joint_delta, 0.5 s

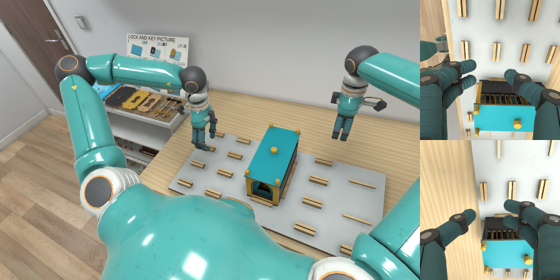R joints 120 57 -94 82 110 -83 -133, 561 -176 225, 4 0 -100, -100 0 -4, 36, tips 0 -27 146, 12 26 146, -12 25 146. L joints 137 78 -108 125 -66 74 66, 380 197 224, 1 0 -100, 100 1 1, 36, tips 0 28 145, 12 -26 146, -12 -26 147. Torso joints 449. Base. Camera -70 -161 798, 56 43 -71, 47 -87 -16

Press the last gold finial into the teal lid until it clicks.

R499508496480516481470499t500500500i500500500m500500500 L502500501500501502500499t500500500i500500500m500500500 T499 B500500500
